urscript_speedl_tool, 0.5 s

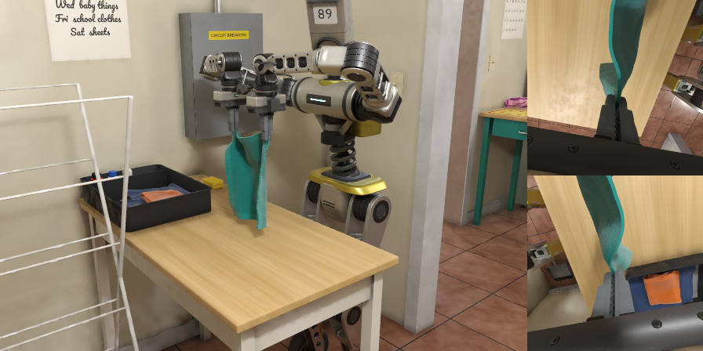R -103 304 1600, 1 100 0, -80 0 -61, 2. L 5 304 1460, 0 100 0, 80 0 60, 3. Base. Camera 631, 0 28 96, 100 1 0

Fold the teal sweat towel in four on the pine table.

speedl(in_tool([0.000, 0.000, 0.000, 0.00, 0.00, 0.00]), a=5) # right
rq_move(255) # right
speedl(in_tool([0.000, 0.000, 0.000, 0.00, 0.00, 0.00]), a=5) # left
rq_move(255) # left
set_base([0.000, 0.000, 0.000])
